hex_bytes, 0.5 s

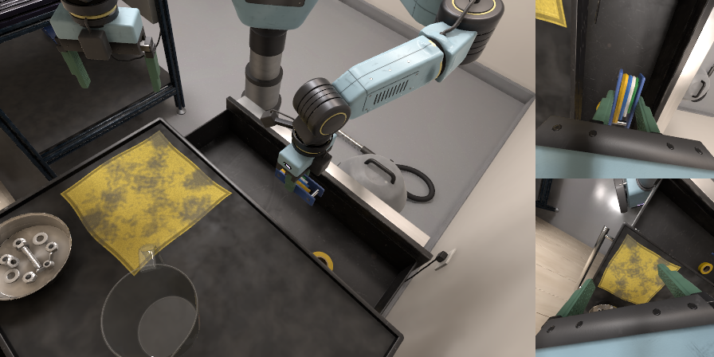R -220 400 443, 0 100 0, 100 0 2, 110. L 113 559 362, -1 100 1, 68 0 73, 36. Camera 735, 8 84 54, 100 -9 0

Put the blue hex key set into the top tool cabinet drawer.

80080180080080080000082A80A9408017E880AFFF
